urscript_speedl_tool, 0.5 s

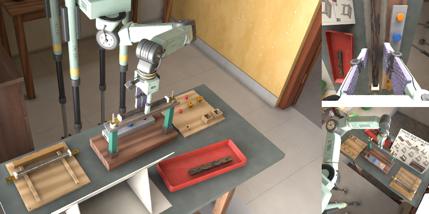R 29 924 1023, 0 100 0, -58 0 82, 32. Base. Camera 1166, 7 67 74, 100 -10 0

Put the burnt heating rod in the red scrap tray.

speedl(in_tool([0.000, 0.000, 0.000, 0.00, 0.00, 0.00]), a=5)
rq_move(237)
set_base([0.000, 0.000, 0.000])
